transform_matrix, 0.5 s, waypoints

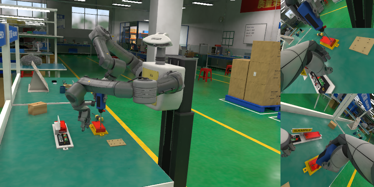R 456 31 206, -1 2 -100, 51 -86 -2, 36, tips 14 23 133, 26 75 135, 7 76 135, -12 67 131. L 576 149 95, 0 0 -100, 50 87 0, 28, tips 15 -28 135, 25 -73 135, 7 -73 135, -11 -43 71. Base. Camera 883 1393 568, -44 -87 -21, -90 43 6
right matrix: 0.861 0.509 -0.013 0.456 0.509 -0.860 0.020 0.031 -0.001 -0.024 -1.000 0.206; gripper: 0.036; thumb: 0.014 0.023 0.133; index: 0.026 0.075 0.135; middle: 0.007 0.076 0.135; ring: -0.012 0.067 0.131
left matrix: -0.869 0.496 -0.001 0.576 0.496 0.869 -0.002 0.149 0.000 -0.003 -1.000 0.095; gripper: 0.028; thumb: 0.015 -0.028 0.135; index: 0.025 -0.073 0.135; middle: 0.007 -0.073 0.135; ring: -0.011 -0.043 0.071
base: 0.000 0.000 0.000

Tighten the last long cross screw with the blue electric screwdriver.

right matrix: 0.860 0.511 -0.001 0.456 0.511 -0.860 0.008 0.031 0.004 -0.008 -1.000 0.200; gripper: 0.022; thumb: 0.018 0.061 0.120; index: 0.023 0.052 0.127; middle: 0.006 0.064 0.131; ring: -0.012 0.065 0.130
left matrix: -0.869 0.496 -0.001 0.575 0.496 0.869 -0.001 0.150 0.000 -0.001 -1.000 0.095; index: 0.025 -0.072 0.135
